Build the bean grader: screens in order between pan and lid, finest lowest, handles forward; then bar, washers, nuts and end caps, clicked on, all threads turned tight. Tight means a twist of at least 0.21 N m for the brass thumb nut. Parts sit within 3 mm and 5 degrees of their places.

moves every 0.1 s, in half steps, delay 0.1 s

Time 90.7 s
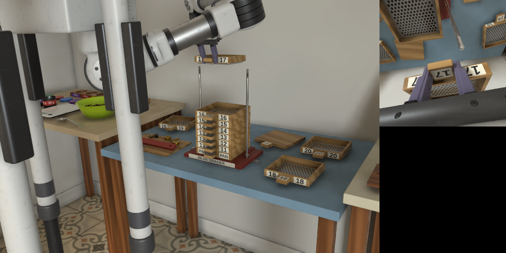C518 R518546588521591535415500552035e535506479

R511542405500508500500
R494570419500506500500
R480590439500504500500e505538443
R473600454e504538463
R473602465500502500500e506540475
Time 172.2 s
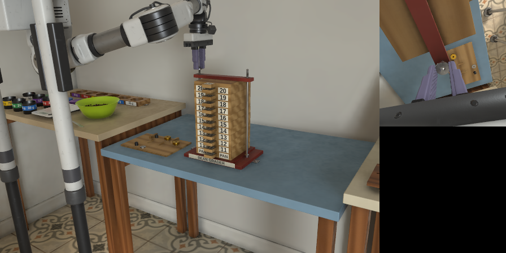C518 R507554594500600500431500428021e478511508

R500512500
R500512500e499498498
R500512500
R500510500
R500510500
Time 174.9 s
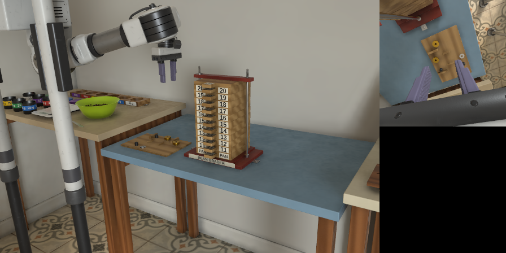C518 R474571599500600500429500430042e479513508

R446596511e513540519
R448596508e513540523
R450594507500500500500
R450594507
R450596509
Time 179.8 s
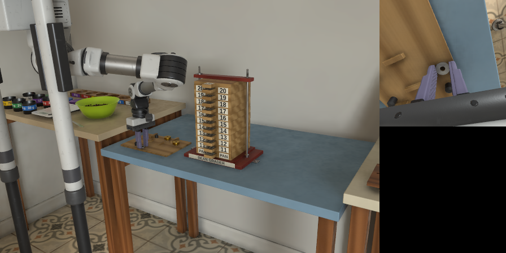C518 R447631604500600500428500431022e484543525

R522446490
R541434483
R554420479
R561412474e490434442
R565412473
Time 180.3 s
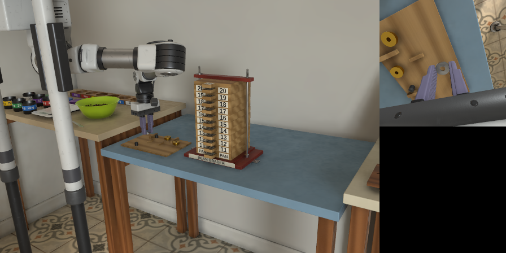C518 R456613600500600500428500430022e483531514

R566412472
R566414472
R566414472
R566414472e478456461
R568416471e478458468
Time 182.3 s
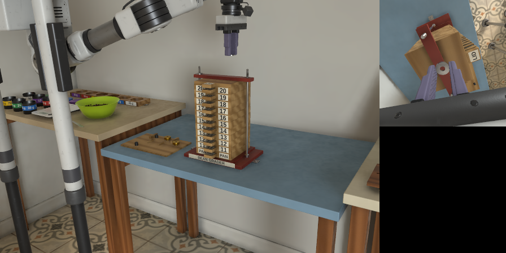C518 R539539566499600501429500429022e476504507

R548550485499498498500
R520550495
R504532499
hold
hold
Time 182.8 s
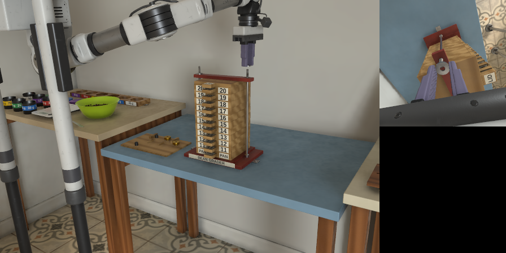C518 R547549563499600501430500429022e478510508

hold
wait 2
R501504504
R500508506
R500510506
R499510504
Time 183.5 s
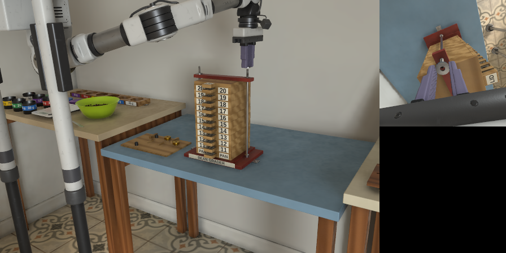C518 R547550564499600501430500429022e478510508

R501512502
R500512500
R500514500
R500514500
R500512500
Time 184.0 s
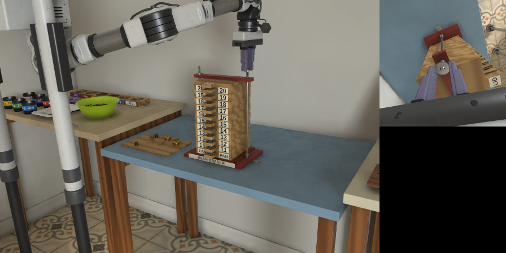C518 R548553564499600501430500429022e478512508

R500510500e499498498
R500512500
R500512500
R500512500
R500510500
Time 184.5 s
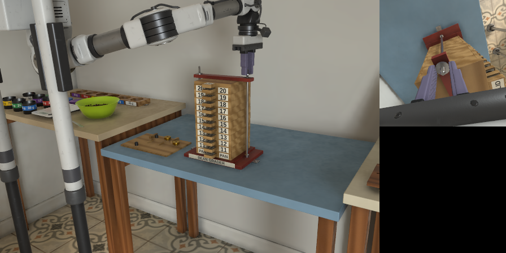C518 R548556564499600501430500429022e479513507

R500512500
R500512500
R498510501
R498504501500500500514
hold
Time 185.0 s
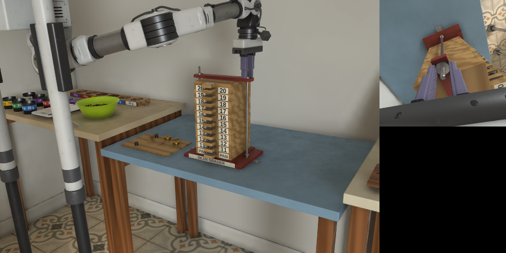C518 R547559564500600501430500429022e479514507

hold
R501502502
hold
hold
R500496500
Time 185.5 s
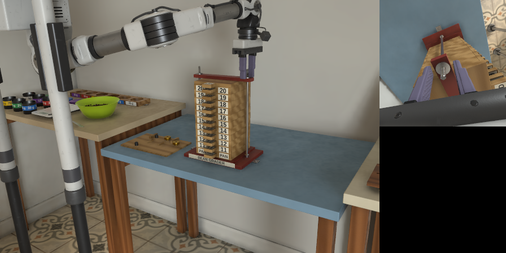C518 R548559565499600501430500429036e479514507

R500476500
R498456501
R491440503500502500500e492466507
R477438506500504500510
R448446514499506498500
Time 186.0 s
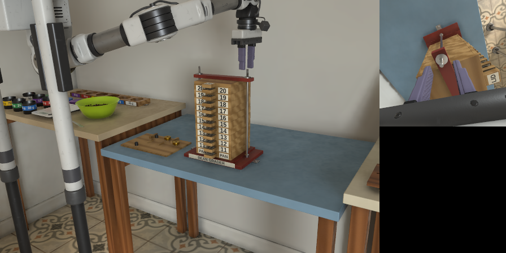C518 R545548565499600501429500430036e477508508

R421464522499506498500
R405488525498508501500e479482459
R400510529499508503500e480486461
R401528531501506502500e482496462
R403536531501506502500e486504467
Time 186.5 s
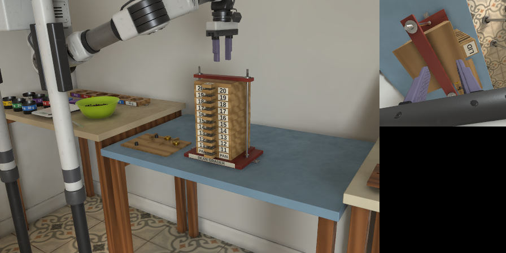C518 R522546572500600500425500434046e472504498

R404544530501506502500e491510474
R406550529500506500500e495510480
R412556534500506500500e500514489
R419562535501506502500e504512501
R427568539501506502500
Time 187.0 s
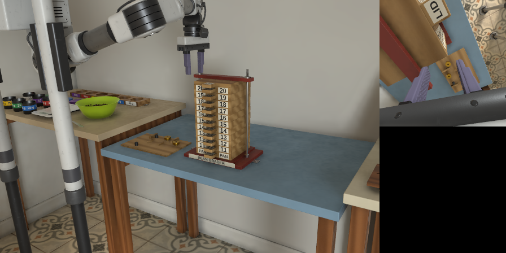C518 R498559581500600500421500439046e471507494

R434574543500506500500
R448580546500506500500
R460586548500508500500e526532537
R471590549500508500500e526532544
R476594547500508500500e526536548
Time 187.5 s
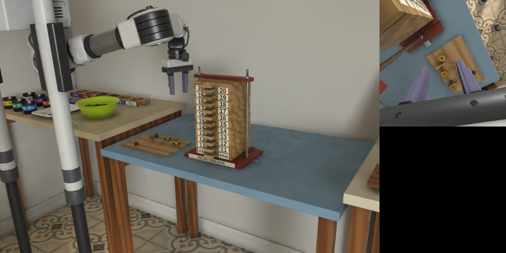C518 R486578591501600500417500444046e476512500

R481596543500506500500e524546544
R486598539502506499500e521552541
R489600536502506499500e518554545
R493600534500508500500e515554543
R494598530500506500500e512554538
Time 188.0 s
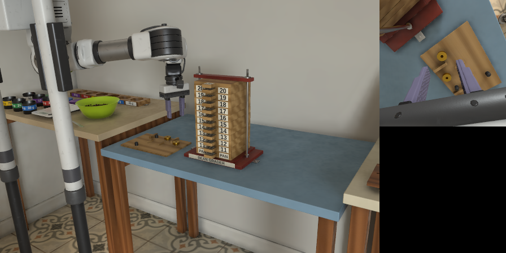C518 R482607603500600500414500450046e483527515

R496592525500506500500e508552535
R497574516
R499552509
R501526502
R500508500
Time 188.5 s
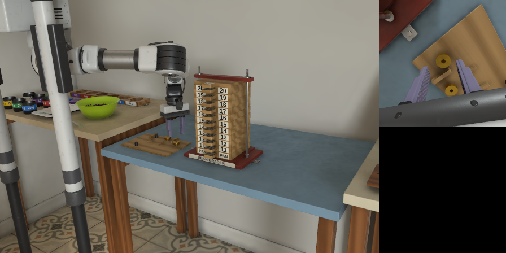C518 R481624607500600499412500452046e484538521

hold
hold
R500514500
R498528501502502499500
R498536501
R500534500
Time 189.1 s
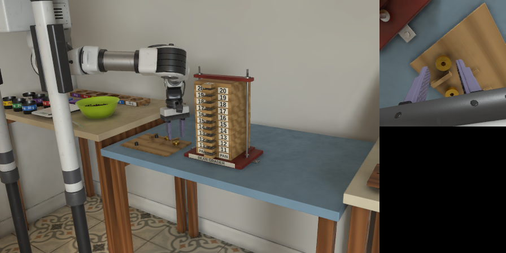C518 R481627607500600500412500452046e484540521

R500526500
R498516501e500502506
R500508500
hold
hold
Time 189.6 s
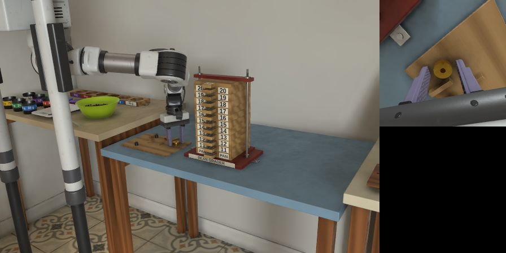C518 R481633607500600500412500453046e484542522

R500498500500500500460
R500498500500500500460
R500500500500500500460
hold
R500500500500500500460
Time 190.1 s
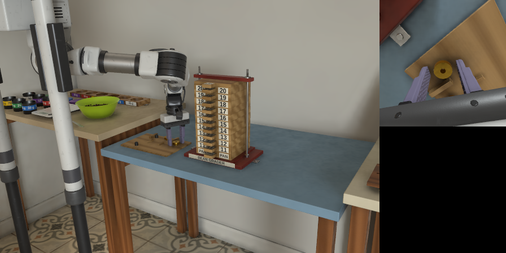C518 R481633607500600500412500453036e484542522

R500500500500500500470
hold
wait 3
R500476500
R500450500
R502422493
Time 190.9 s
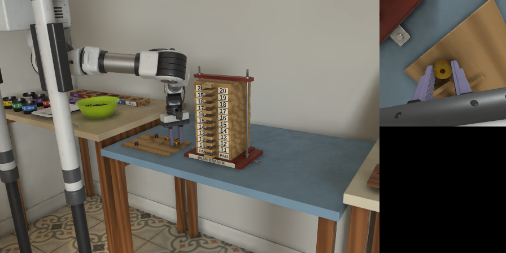C518 R481630607500600500412501453029e484540521

R503404486
R506394481e494434472
R509394478e491430469
R510394475498502501500
R510394473
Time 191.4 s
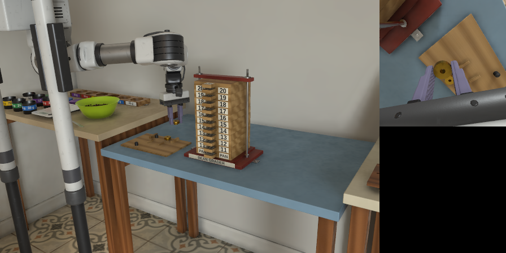C518 R482604603501600501412501453029e482524513

R513394470500502500500
R516396467500502500500e479446459
R521400465500504500500e476446464
R529402462e476454462
R538408457498504501500e476462464
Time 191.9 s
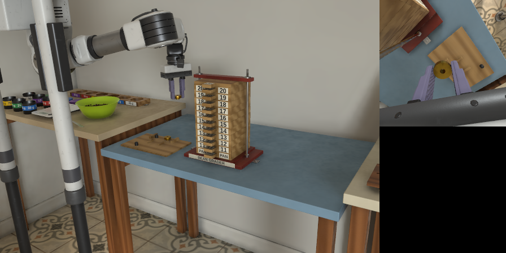C518 R486577594501600500411501455029e476511502

R546414452498504501500e475464466
R559422451500504500500e477472472
R569428454500504500500e482478479
R577432460500504500500e488480490
R580436463500504500500e494482502
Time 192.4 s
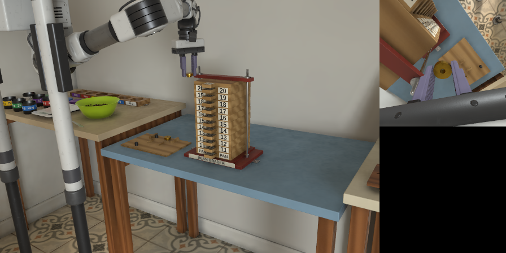C518 R499557583500600500409500458029e472505496

R585442465e500486511
R590446466499504498500e505488520
R592450467e508490527
R594456466499504498500e513492536
R598472465e517498541
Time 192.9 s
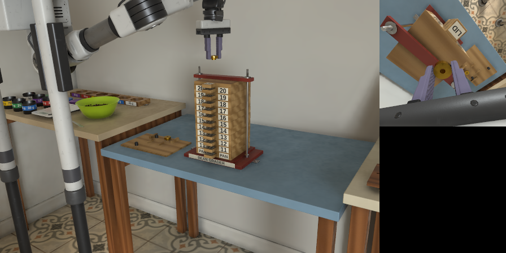C518 R524540573500600500408500461029e472501501

R599488467499504498500e518504545
R590514468499504498500e521516541
R573538474499504498500e522526532
R545550484e515526514
R520548495
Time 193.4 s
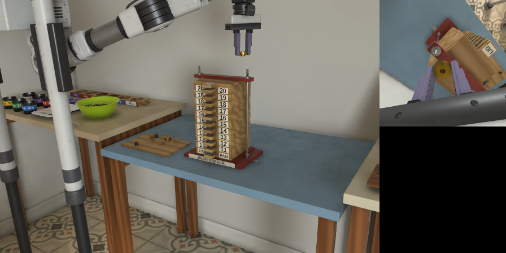C518 R546542564500600500407500464029e477506510

R504528499
R500512500500500500500
hold
hold
hold
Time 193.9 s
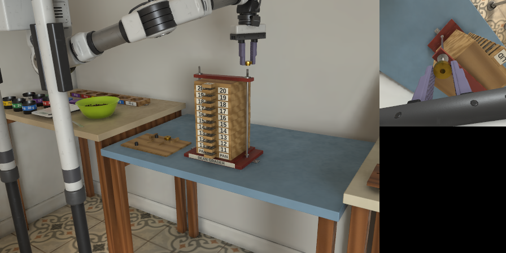C518 R548547564500600500407500464029e477507509

R499504503
R499508503
R500512500
R500512500
R500512500
R500510500
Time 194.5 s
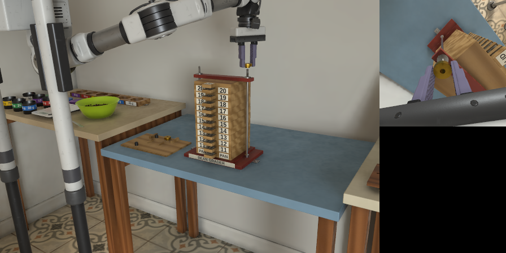C518 R548550565500600500407500464029e478509508

R500512500
R500512500
R500512500
R500510500
R498510501
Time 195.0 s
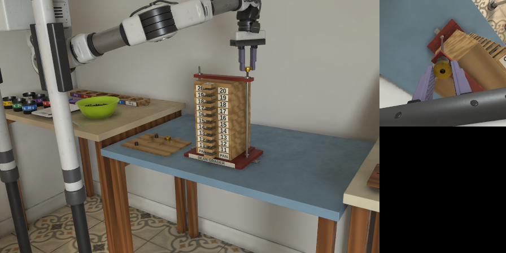C518 R548553564500600500407500464029e478511508

R498512501
R500512500
R500512500
R500512500
R500510500
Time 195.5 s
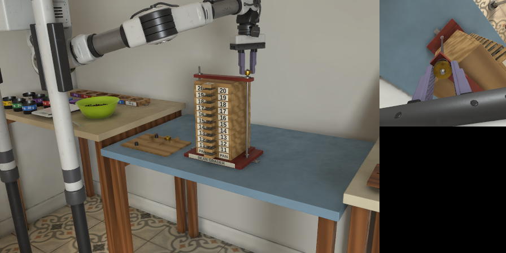C518 R548556564500600500407500464029e478512507

R500500500
hold
hold
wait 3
R500500500500546500500
R500500500499590498500e498490501
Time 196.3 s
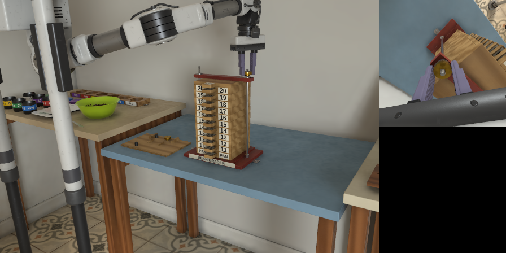C518 R548556564500600500406500467029e478512507

R500500500499610498500
R498500501499612498500
R498500501499612498500e496486499
R498500501499612498500
R498500501497612499500
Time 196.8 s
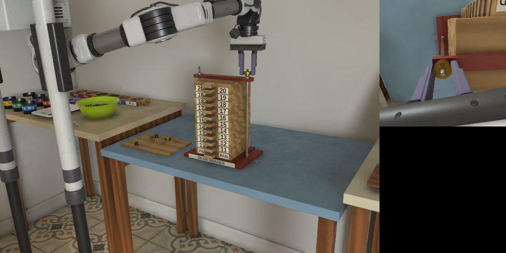C518 R548556564500600500421500561029e478509507

R498500501497612499500e497488503
R498500501497612499500
R498500501497612499500e494484502
R498500501497612499500
R498500501497612499500e495482504
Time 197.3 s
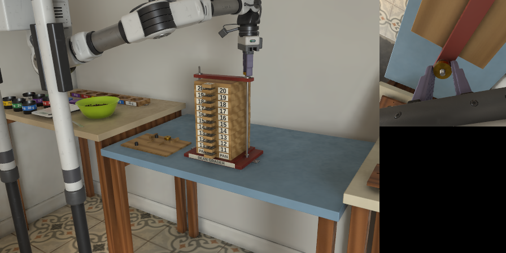C518 R548556564500600500510500599029e477507508

R496500501497612499500
R496500501497612499500e496482506
R498500501499612498500
R499500503499612498500
R499500503500612500500
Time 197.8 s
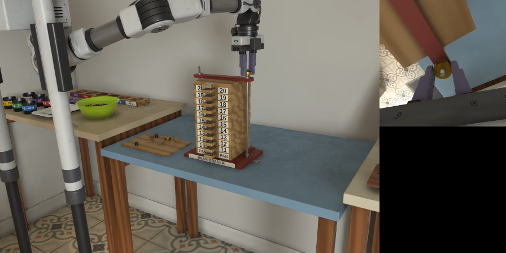C518 R548556564501600500590499544029e476503509

R499500503499612498500
R499500503499612498500
R499500503499604498510
R499500503499566498509
R499500503499526498500
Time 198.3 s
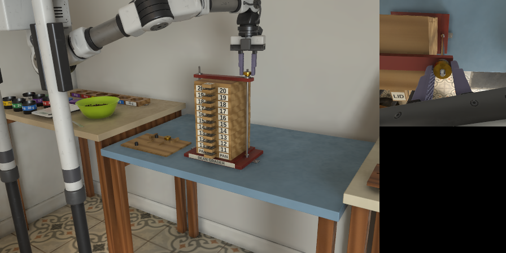C518 R548556564500600500587500451029e476502509

hold
hold
hold
R501500497500492500500
R502500499501454502500
